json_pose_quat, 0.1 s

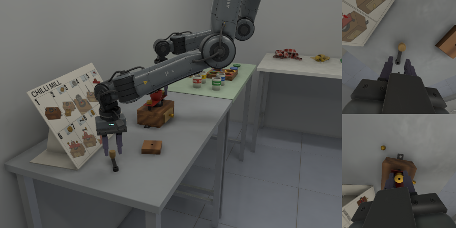R 419 -55 112, 0 0 -100, -92 -39 0, 24. L 364 436 62, 0 0 -100, -74 -68 0, 34. Base. Camera -202 1199 581, 38 -84 -38, -91 -42 0
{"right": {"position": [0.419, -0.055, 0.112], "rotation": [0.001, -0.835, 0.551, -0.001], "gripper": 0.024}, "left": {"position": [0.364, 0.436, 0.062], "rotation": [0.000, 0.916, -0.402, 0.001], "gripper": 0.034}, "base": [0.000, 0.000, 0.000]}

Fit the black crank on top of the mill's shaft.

{"right": {"position": [0.419, -0.054, 0.112], "rotation": [0.003, -0.667, 0.745, 0.002], "gripper": 0.000}}
